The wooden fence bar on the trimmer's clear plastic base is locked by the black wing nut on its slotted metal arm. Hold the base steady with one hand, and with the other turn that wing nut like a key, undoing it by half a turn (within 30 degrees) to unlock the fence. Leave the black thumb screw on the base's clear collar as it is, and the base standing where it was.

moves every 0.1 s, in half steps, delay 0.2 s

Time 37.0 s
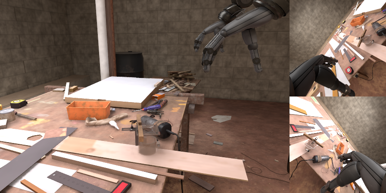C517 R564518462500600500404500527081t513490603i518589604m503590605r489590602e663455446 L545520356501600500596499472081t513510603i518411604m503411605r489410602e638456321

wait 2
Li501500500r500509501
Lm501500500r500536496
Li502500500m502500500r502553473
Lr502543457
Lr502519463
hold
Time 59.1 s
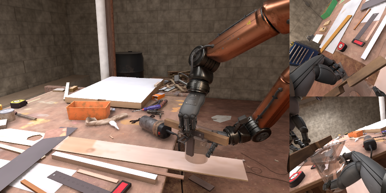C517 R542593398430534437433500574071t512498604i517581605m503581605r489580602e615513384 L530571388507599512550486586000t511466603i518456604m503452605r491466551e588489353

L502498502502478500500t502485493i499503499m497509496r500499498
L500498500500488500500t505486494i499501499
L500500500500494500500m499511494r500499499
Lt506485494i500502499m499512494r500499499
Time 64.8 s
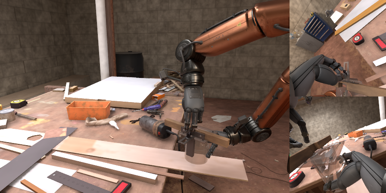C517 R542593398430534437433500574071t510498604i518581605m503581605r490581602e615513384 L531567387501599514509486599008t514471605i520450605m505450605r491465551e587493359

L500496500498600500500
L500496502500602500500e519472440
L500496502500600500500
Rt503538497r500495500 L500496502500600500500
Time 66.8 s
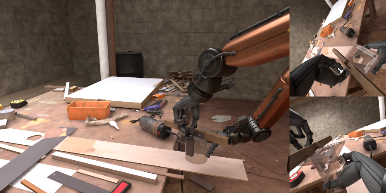C517 R542593398430534437433500574071t512498604i517581605m503581605r489580602e615513384 L531570387509599490568487428010t513472605i520449605m505449606r491466555e591492320

L500504500
Rt504538497r500494500
hold
Lt500496500i500504500m500504500
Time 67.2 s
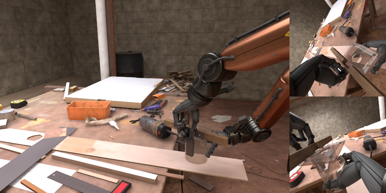C517 R542593398430534437433500574071t512497604i517581605m503581605r489580602e615513384 L531572387509599490568487428010t513472605i520449605m505449606r491466555e590493320

Lt500491498i499504499m500504498r500500499
Lt502480492i498510496m500509495r500500498
Lt502480490i498510495m500510494r500500497
L500500500500496500500t501487494i499507497m500507496
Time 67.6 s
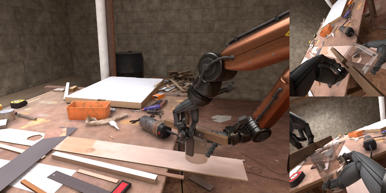C517 R542593398430534437433500574071t513497604i517581605m503580605r489579602e615513384 L531572387509599490568487428003t513467604i520452605m505452605r491466555e590493320

L500500498500468500500t501484492i498509496m499510495r500500498
L502498498500440500500t501485494i498508497m499509496r500500498
L502496500500426500500i498509497m499510496r500500498e516452557
L500498500500422498500r500500498
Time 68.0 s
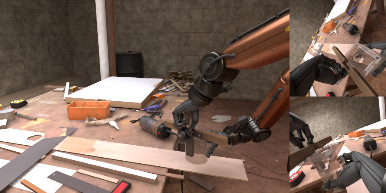C517 R542593397430534437433500574071t513497604i517581605m503580605r489579602e615513384 L531572387511599492578487439000t513465603i519453604m505452604r491466552e591491322

L500500498500420498500t501486494i499508497r500499498
L500498498500420500500t501487494i499507497m500508496r500499498
L500498500500422500500t501489495i500506497m500507496r500499498
Rt502538497r501494501 L500498500500422500500t500490496i500505498m500506497r500499498
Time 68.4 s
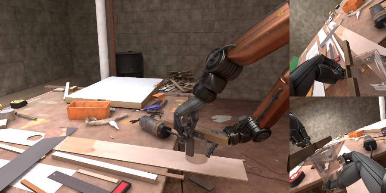C517 R542593398430534437433500574071t513497604i518580605m503580605r489579602e615513384 L531572387514599499599486492000t513465603i519453605m505453605r491466549e594482334

L500498500502420500500t500491496e488512541
L500500500502422500500t500490496i499504499r500499499
L500500498500422500500
L500498498500428500500t500492497i499503499m499504498
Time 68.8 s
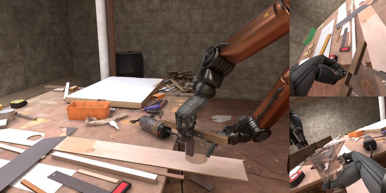C517 R542593398430534437433500574071t513497604i518580605m503580605r490579602e615513384 L531572387512599507587486548000t513466603i520454604m506453605r491464547e592483344

L500498500500454500500t500497499i500501499m500501499
Lt500501500i500499500m500499500
Lt500502500i500498500m500498500
Li500498500
